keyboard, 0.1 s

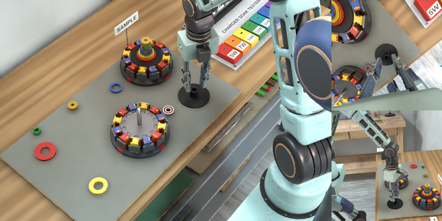R 85 1033 954, 0 100 0, 94 0 34, 35. Base. Camera 1106, 0 77 64, 100 0 0

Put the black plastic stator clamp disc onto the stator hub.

> f6
